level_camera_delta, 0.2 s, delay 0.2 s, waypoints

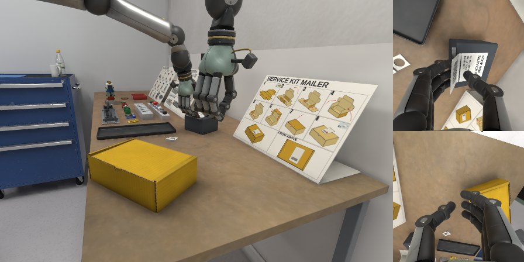R 53 111 502, 0 100 0, -75 0 -66, 10, tips 0 -15 145, 23 13 147, 0 13 146, -23 13 146. L -9 206 941, 23 94 24, 64 -33 69, 19, tips 0 19 145, 23 -17 147, 0 -17 147, -23 -17 147. Base. Camera 310, 1 31 95, 100 -3 0

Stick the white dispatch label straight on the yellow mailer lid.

R499500500500499500501t500500500i500500499m500500500r500500500 L498498497502500499490t500497500i500503500m500503500r500503500 B501500500
